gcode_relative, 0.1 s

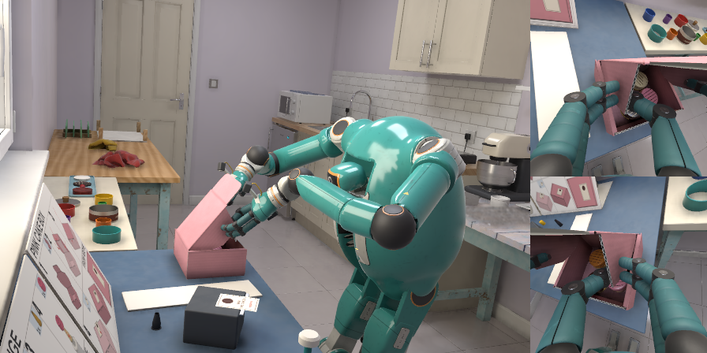R 514 -119 134, 67 38 -64, 28 -93 -25, 1, tips 0 -10 146, 12 8 146, -12 8 147. L 516 52 137, 66 -38 -64, -29 -92 25, 0, tips 0 10 145, 12 -6 145, -12 -7 146. Base. Camera 894 1283 560, -35 -91 -21, -94 34 9

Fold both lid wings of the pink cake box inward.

T1 G91 G1 X0.0 Y0.0 Z0.0 A0.0 B0.0 C0.0 S5.9
T1 M100 (thumb) 0.0 -1.8 0.2
T1 M100 (index) 0.0 1.8 0.2
T1 M100 (middle) 0.0 1.7 0.2
